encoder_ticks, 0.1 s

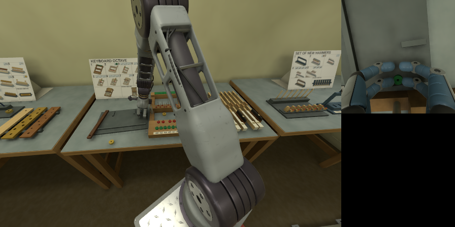R joints 7 40 105 21 32 8, 866 -28 9, 11 17 -98, 84 -54 0, 7, tips 18 -13 129, 18 10 128, -18 15 130, -18 -16 130. Torso joints 385. Base. Head -35 43. Camera 289 142 542, 60 -42 -68, -58 -82 0
2132,2508,3241,2283,2408,2135,7,18,-13,129,18,10,128,-18,15,130,-18,-16,130,385,0,0,2048,1648,2532

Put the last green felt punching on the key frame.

2133,2490,3240,2274,2425,2145,7,18,-13,129,18,10,128,-18,10,128,-18,-11,128,385,0,0,2048,1648,2532
